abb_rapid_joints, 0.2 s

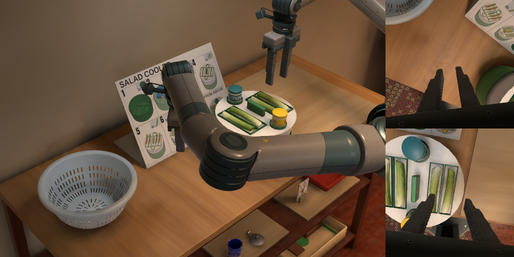R joints 110 22 -89 109 -71 92 -84, 530 -37 267, 1 0 -100, -16 -99 -1, 60. L joints 119 64 -112 106 107 -79 70, 594 375 216, 10 -18 -98, 50 -84 21, 26. Torso joints 674. Base. Camera -174 1349 1172, 48 -65 -59, -79 -61 2
T_ROB_R: MoveAbsJ [110.1,22.4,-89.2,108.9,-71.3,91.6,-83.7], vmax, fine, tool0;
T_ROB_R: g_MoveTo 59.6;
T_ROB_L: MoveAbsJ [118.8,64.0,-111.6,105.6,106.9,-79.3,69.6], vmax, fine, tool0;
T_ROB_L: g_MoveTo 25.5;
Set_torso [674.0];
Set_base [0.0,0.0,0.0];

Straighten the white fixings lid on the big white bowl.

T_ROB_R: MoveAbsJ [111.6,31.6,-89.2,114.6,-69.5,93.2,-87.0], vmax, fine, tool0;
T_ROB_L: MoveAbsJ [118.9,64.0,-111.6,105.7,106.9,-79.4,69.7], vmax, fine, tool0;
Set_base [0.1,0.0,0.0];
